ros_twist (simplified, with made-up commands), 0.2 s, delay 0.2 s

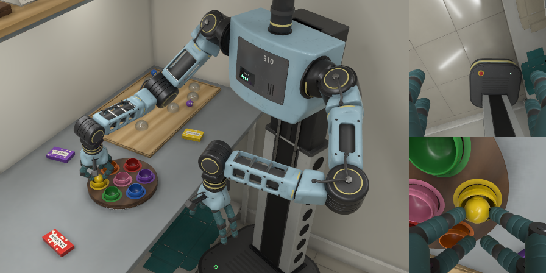R 517 -303 60, -14 -25 -96, 89 -46 0, 23, tips 18 -20 131, 19 19 131, -19 11 129, -19 -10 129. L 411 151 135, 0 0 -100, 0 -100 0, 112, tips 19 66 131, 19 -66 131, -19 -66 131, -19 66 131. Base. Camera 986 787 1051, -52 -61 -59, -77 64 2

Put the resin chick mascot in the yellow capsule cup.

right_twist: {linear: {x: 0.002, y: 0.000, z: 0.002}, angular: {x: 0.00, y: 0.00, z: 0.00}}
right_gripper: {position: 0.008}
right_thumb: {thumb_x: 0.000, thumb_y: 0.000, thumb_z: 0.000}
right_index: {index_x: 0.000, index_y: 0.000, index_z: 0.000}
right_middle: {middle_x: 0.000, middle_y: 0.000, middle_z: 0.000}
right_ring: {ring_x: 0.000, ring_y: 0.000, ring_z: 0.000}
left_twist: {linear: {x: 0.000, y: 0.000, z: 0.000}, angular: {x: 0.00, y: 0.00, z: 0.00}}
left_gripper: {position: 0.112}
left_thumb: {thumb_x: 0.000, thumb_y: 0.000, thumb_z: 0.000}
left_index: {index_x: 0.000, index_y: 0.000, index_z: 0.000}
left_middle: {middle_x: 0.000, middle_y: 0.000, middle_z: 0.000}
left_ring: {ring_x: 0.000, ring_y: 0.000, ring_z: 0.000}
cmd_vel: {linear: {x: 0.000, y: 0.000}, angular: {z: 0.00}}
